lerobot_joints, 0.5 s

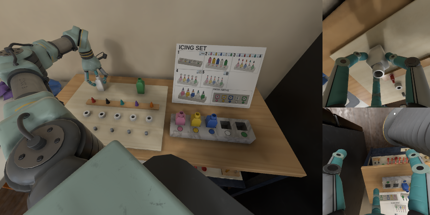R joints 154 48 -137 130 -81 88 124, 334 -253 1122, 0 0 -100, 0 100 0, 142, tips 0 -82 147, 71 41 147, -71 41 147. L joints 95 90 -100 64 -120 102 -112, 312 729 932, 0 0 -100, 57 -82 0, 46, tips 0 32 147, 27 -15 147, -27 -15 147. Torso joints 371. Base. Head 41 49. Camera 82 53 1403, 50 43 -75, 65 -76 0
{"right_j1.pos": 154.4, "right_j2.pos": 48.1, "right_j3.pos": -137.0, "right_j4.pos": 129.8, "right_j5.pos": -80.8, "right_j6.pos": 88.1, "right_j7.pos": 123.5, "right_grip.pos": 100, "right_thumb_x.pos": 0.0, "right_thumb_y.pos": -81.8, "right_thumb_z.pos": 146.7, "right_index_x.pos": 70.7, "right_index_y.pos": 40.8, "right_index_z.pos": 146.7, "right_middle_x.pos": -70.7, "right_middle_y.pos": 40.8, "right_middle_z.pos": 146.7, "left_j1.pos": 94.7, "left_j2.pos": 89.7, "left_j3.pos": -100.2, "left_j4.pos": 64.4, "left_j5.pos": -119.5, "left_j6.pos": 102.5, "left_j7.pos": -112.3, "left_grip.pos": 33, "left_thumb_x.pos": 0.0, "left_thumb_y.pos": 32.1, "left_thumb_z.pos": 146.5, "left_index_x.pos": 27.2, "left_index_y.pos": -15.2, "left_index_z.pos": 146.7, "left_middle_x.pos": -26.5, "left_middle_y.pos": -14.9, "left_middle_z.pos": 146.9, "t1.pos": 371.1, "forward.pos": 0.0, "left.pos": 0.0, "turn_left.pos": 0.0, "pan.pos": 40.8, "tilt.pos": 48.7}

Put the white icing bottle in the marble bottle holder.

{"right_j1.pos": 154.5, "right_j2.pos": 48.3, "right_j3.pos": -137.1, "right_j4.pos": 129.9, "right_j5.pos": -80.9, "right_j6.pos": 88.2, "right_j7.pos": 123.4, "right_grip.pos": 100, "right_thumb_x.pos": 0.0, "right_thumb_y.pos": -81.8, "right_thumb_z.pos": 146.7, "right_index_x.pos": 70.7, "right_index_y.pos": 40.8, "right_index_z.pos": 146.8, "right_middle_x.pos": -70.7, "right_middle_y.pos": 40.8, "right_middle_z.pos": 146.8, "left_j1.pos": 98.2, "left_j2.pos": 91.3, "left_j3.pos": -95.4, "left_j4.pos": 75.1, "left_j5.pos": -128.0, "left_j6.pos": 113.0, "left_j7.pos": -108.3, "left_grip.pos": 21, "left_thumb_x.pos": 0.0, "left_thumb_y.pos": 20.9, "left_thumb_z.pos": 142.5, "left_index_x.pos": 13.2, "left_index_y.pos": -7.2, "left_index_z.pos": 140.7, "left_middle_x.pos": -12.8, "left_middle_y.pos": -8.1, "left_middle_z.pos": 141.2, "t1.pos": 371.1, "forward.pos": 0.0, "left.pos": 0.0, "turn_left.pos": 0.0, "pan.pos": 40.7, "tilt.pos": 48.7}
